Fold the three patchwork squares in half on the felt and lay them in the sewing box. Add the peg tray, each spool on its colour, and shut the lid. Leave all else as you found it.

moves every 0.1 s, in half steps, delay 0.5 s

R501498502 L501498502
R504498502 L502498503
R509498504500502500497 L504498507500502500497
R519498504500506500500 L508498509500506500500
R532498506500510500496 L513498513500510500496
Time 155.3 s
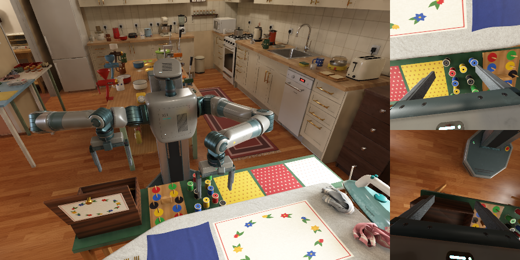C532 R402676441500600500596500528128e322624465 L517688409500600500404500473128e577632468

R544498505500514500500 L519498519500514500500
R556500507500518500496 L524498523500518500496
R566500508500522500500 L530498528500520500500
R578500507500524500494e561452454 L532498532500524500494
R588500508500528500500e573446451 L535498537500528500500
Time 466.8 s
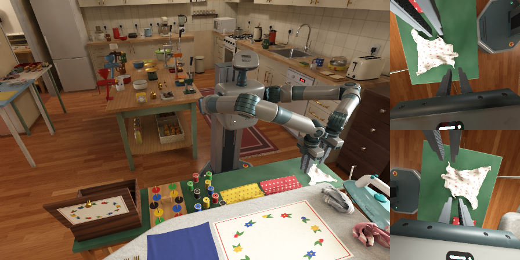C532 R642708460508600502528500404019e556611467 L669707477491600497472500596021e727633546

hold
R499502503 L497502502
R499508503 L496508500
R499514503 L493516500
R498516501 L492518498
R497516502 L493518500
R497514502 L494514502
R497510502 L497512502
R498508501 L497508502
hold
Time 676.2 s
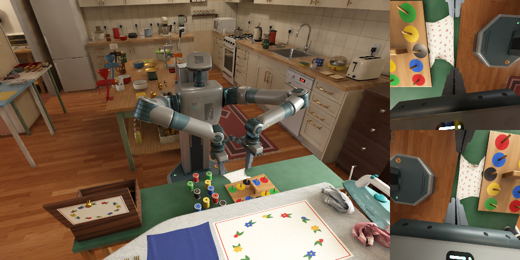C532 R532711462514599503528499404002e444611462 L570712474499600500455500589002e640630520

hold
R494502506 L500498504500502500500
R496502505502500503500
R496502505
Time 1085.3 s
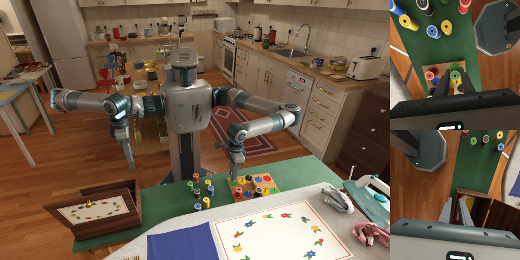C532 R424657432501600500529500404020e350601474 L544701445500600500486500599029e617636487

L501524502
L499518503
L500510504500500500511
hold
hold
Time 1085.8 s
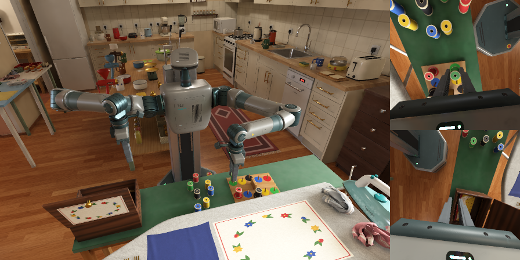C532 R424657432501600500529500404020e350601474 L544703445500600500486500599029e617637487

hold
hold
hold
L501484502
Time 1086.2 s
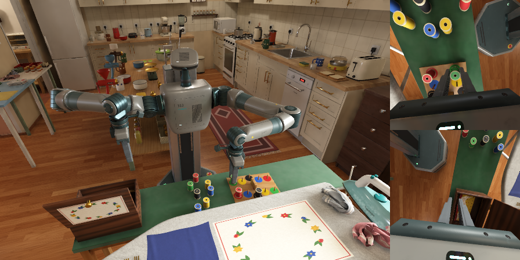C532 R424657432501600500529500404020e350601474 L544706445500600500486500599041e617639487

L501470502e501476502
L501454502
L499444503
L493442500498504501500
L483448499498510501500
L472464497500516500500
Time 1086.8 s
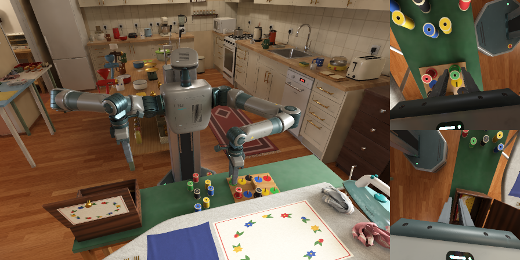C532 R424657432501600500529500404020e350601474 L544706445500600500486500599040e617639487

L467480497500520500503
L462492496500526500500
L459496495500530500500
L454498494500534500500
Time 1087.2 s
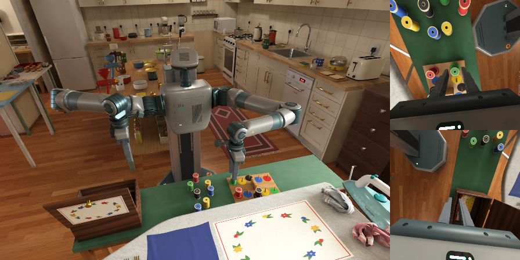C532 R424657432501600500529500404020e350601474 L543698445500600500486500599040e617634487

L454500494500536500500
L451500493500538500500
L449500494500540500500
L449500494500542500500
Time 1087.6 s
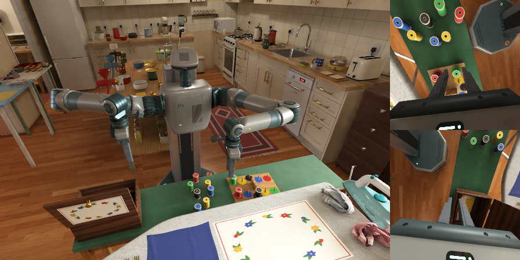C532 R424657432501600500529500404020e350601474 L538694444500600500496500600043e613631484

L449500494498540501500
L454500494498538501500
L454498494498536501500
L458498494500534500500
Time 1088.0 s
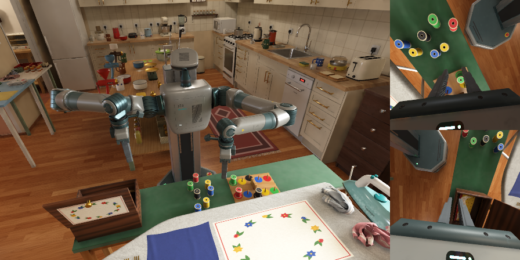C532 R424657432501600500529500404020e350601474 L531694442500600500516500599043e607632479

L461498494500530500500e464496480
L466500495500526500500
L470500498500520500500
L476506499498514501500
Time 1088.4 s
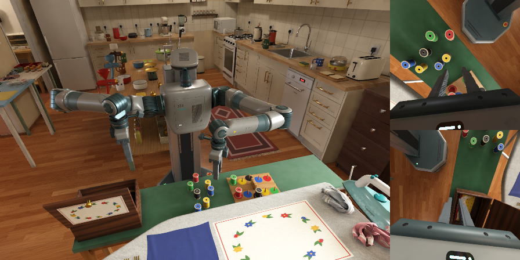C532 R424657432501600500529500404020e350601474 L522694441501600500538500592043e600632475

L480512498498510501500
L486520500498508501500
L488526500
L494534502
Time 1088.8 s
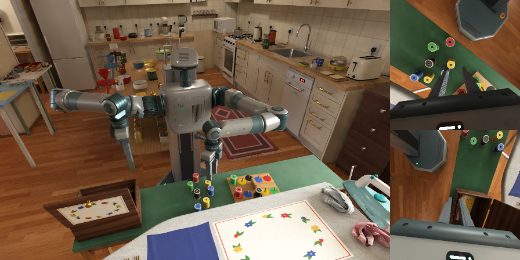C532 R424657432501600500529500404020e350601474 L516694440501600500554500584043e594632471

L497540502
L499546503
L501546502
L501542502
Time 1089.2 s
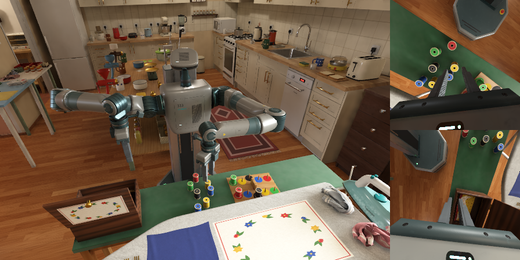C532 R424657432501600500529500404020e350601474 L512696439500600500560500580043e591633470

L502532503
L502518503500500500500
L502508503
hold
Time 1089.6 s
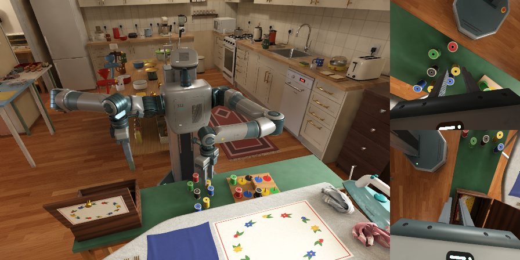C532 R424657432501600500529500404020e350601474 L511702439500600500561500579043e590637469

L501500502
L501498502500500500496
L501498502
L501498502500500500496
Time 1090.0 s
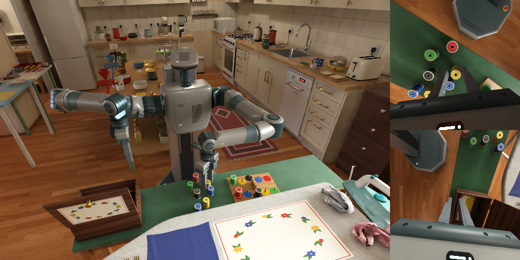C532 R424657432501600500529500404020e350601474 L511708439500600500561500579043e590641469

hold
L501498502500500500496
hold
L501498502500500500496
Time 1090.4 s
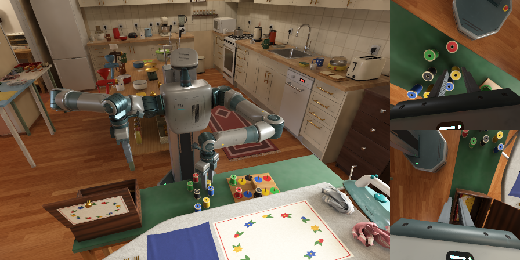C532 R424657432501600500529500404020e350601474 L511709439500600500561500579040e590641469

hold
L502498503500500500496
hold
hold
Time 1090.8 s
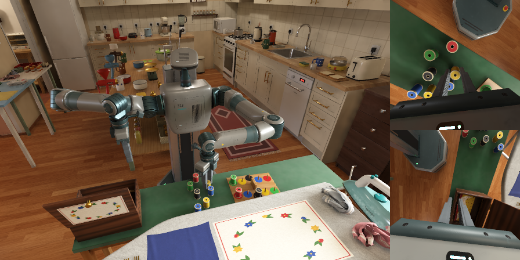C532 R424657432501600500529500404020e350601474 L511709439500600500561500579032e590641469

hold
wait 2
L501488502
L501478502
L499460503
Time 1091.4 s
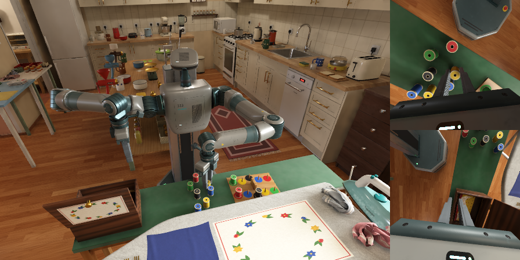C532 R424657432501600500529500404020e350601474 L511709439501600500561500579029e590641469

L499448503
L501440502
L501438502
L507442503500498500500e502464503
L514448503500496500500e513466509
L525458506500492500500
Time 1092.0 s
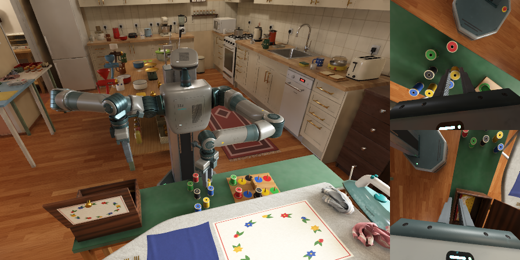C532 R424657432501600500529500404020e350601474 L511705439501600500561500579029e590640469

L533468507500488500500
L539478509500484500500
L544488510500478500500
L551494510500472500500
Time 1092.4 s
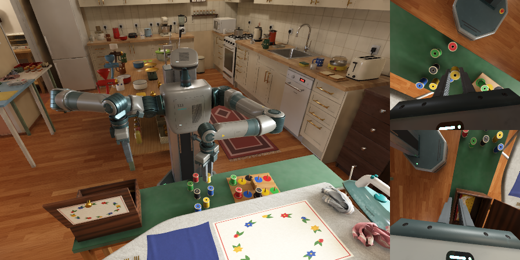C532 R424657432501600500529500404020e350601474 L511695439501600500561500579029e590634469

L560498512500468500500
L565498513500464500500
L571498514500460500500
L573498515500456500500
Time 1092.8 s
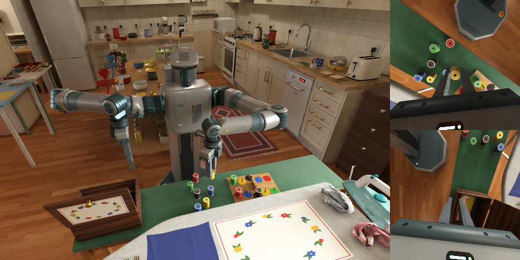C532 R424657432501600500529500404020e350601474 L516691440500600500555500584029e594630471

L576500516500456500500
L576500516500456500500e557496545
L575500517500456500500
L571498514500460500500
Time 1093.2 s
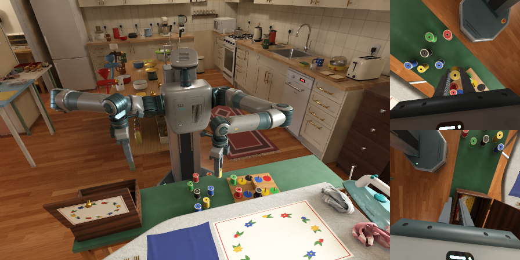C532 R424657432501600500529500404020e350601474 L526690441500600500539500592029e601630476

L566500515500464500500
L560500512502470499500
L554502511502476499500
L547506510500482500500
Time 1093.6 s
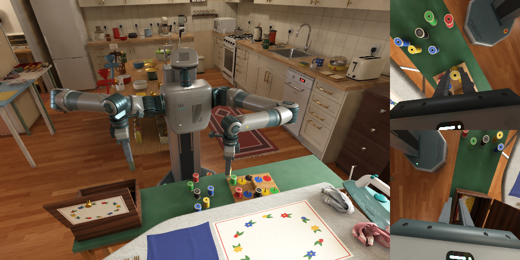C532 R424657432501600500529500404020e350601474 L538691443500600500515500599029e611630483

L541512509499486498500
L533518507499490498500
L526522507
L515524505500496500500
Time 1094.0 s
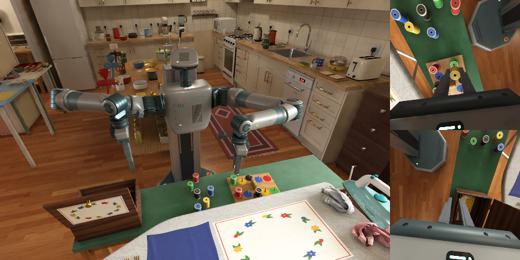C532 R424657432501600500529500404020e350601474 L548691445500600500495500600029e619630490

L508524505
L504516502
L501508502
hold
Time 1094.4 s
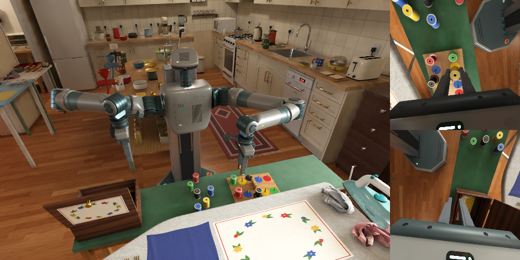C532 R424657432501600500529500404020e350601474 L555693446501600500487500599029e624632494

hold
hold
L501500502
L500502500
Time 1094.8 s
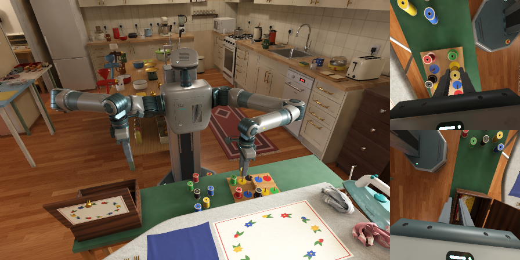C532 R424657432501600500529500404020e350601474 L556697447501600500486500599029e625634496

L500506500
L500508500
L500510500
L501512502
L501514502
L501516502
L501514502
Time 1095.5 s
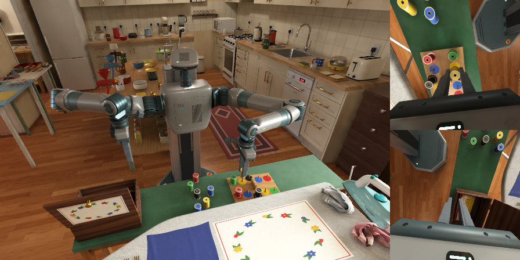C532 R424657432501600500529500404020e350601474 L556697447501600500486500599029e625635495

L501512502
hold
hold
hold
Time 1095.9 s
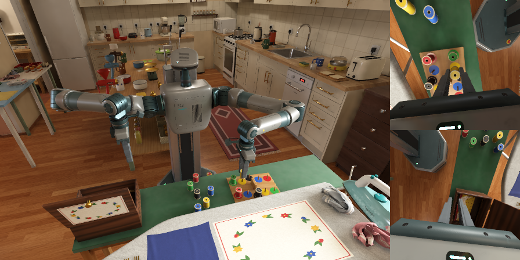C532 R424657432501600500529500404020e350601474 L556699446501600500486500599029e625636495

hold
Re501492494 L501506502
L501514502
L501522502
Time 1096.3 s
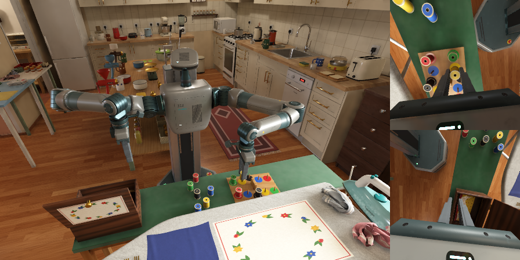C532 R424657432501600500529500404020e350601474 L556702446501600500486500599029e625637495

L500524504
L500518504
L501508502498500501511
hold
hold
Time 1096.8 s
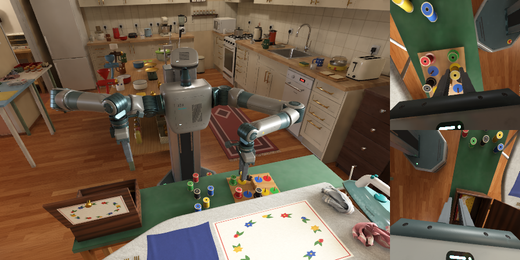C532 R424657432501600500529500404020e350600473 L556702446501600500486500599029e625637495

L499498503500500500500
hold
hold
L501486502
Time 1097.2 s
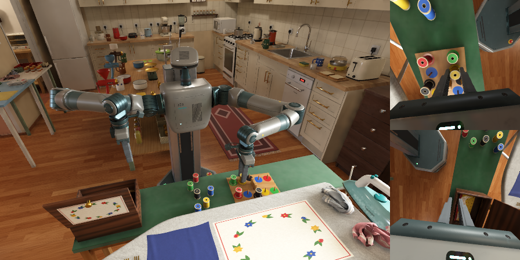C532 R424657432501600500529500404020e350600473 L556706446500600500486500599040e625639495

L501472502
L501454502
L498444501500500500503
L489442498
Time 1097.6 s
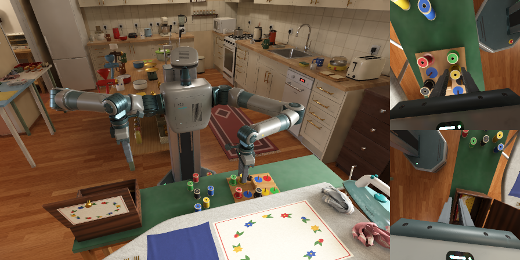C532 R424657432501600500529500404020e350600473 L556706446500600500486500599040e625639495

L476448492
L458464486
L441480478
L422492471
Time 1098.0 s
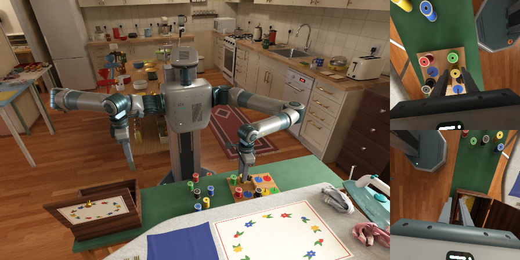C532 R424657432501600500529500404020e350600473 L556703446500600500486500599040e625637495

L409498465e425492434
L397500461e416494430
L392500460e406492430
L393498459
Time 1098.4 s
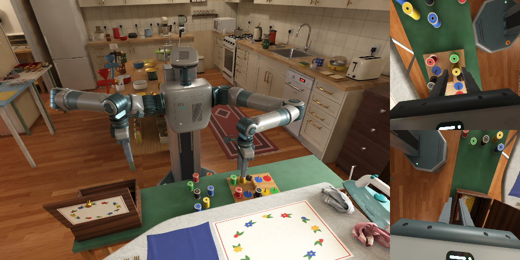C532 R424657432501600500529500404020e350600473 L553694445500600500486500599043e623633493

L400500462
L415500466
L432502475
L450506482
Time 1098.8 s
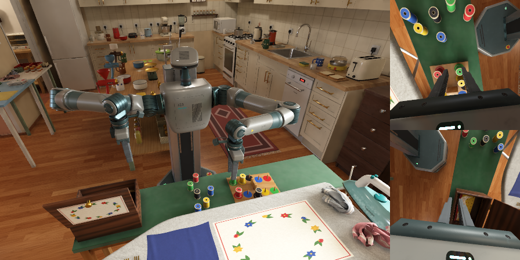C532 R424657432501600500529500404020e350600473 L539694439501600500486500599043e611632483

L464512488
L476520492
L485526495
L492534498
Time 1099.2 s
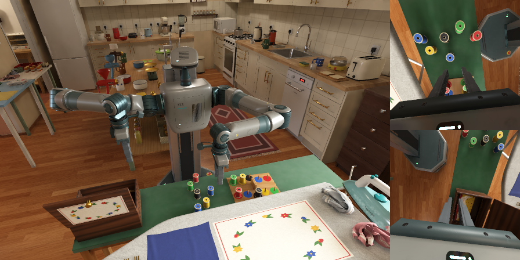C532 R424657432501600500529500404020e350600473 L522694432501600500486500599043e597631473

L498540501
L499546503
L501546502
L501542502
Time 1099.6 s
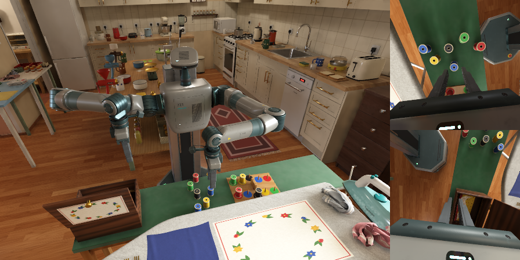C532 R424657432501600500529500404020e350600473 L515696429500600500486500599043e590632469

L501532502
L501518502e500510500
Le500502500
hold
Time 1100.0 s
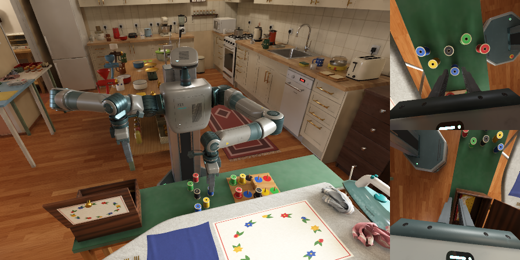C532 R424657432501600500529500404020e350600473 L514702429500600500486500599043e589636468

hold
hold
L502498503500500500496
hold
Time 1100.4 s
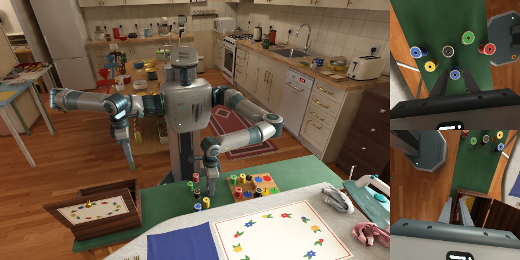C532 R424657432501600500529500404020e350600473 L514708429500600500486500599043e589640468

hold
L501498502
hold
L501498502500500500496
hold
L499498503500500500496
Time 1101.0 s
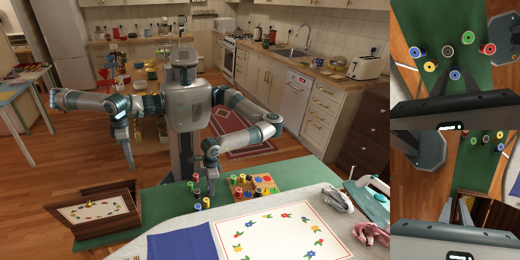C532 R424657432501600500529500404020e350600473 L514709429500600500486500599043e589639468

hold
L501498502500500500496
hold
hold
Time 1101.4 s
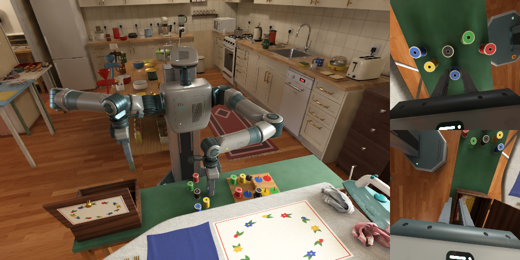C532 R424657432501600500529500404020e350600473 L514709429500600500486500599035e589639468

hold
L501498502498500501496
hold
hold
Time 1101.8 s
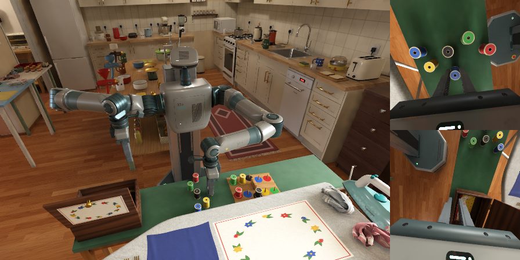C532 R424657432501600500529500404020e350600473 L514709429501600500486500599029e589639468

hold
L502490503
L502478503
L502460503
L499446503
L501440502
L501440502
